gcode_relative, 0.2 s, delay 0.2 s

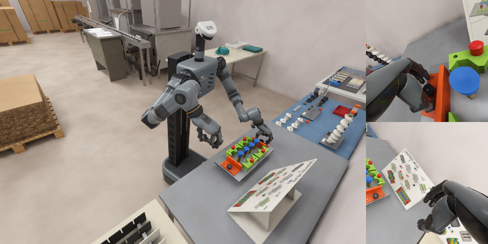R 451 -501 410, 1 1 -100, 99 17 1, 42, tips 17 18 123, 26 76 125, 6 76 125, -13 40 67. L 584 57 86, 1 -2 -100, -93 -36 0, 51, tips 17 -13 124, 27 -80 125, 6 -81 125, -13 -40 67. Base. Camera 680 -970 898, -49 63 -61, 78 63 2

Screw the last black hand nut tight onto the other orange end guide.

T1 G91 G1 X0.0 Y0.0 Z0.0 A0.0 B0.0 C0.0 S41.7
T2 G91 G1 X0.1 Y-0.4 Z0.0 A-0.1 B-0.1 C0.4 S41.4
T2 M100 (thumb) 0.0 -4.0 -0.4
T2 M100 (index) -0.2 1.3 0.1
T2 M100 (middle) 0.0 1.4 -0.5
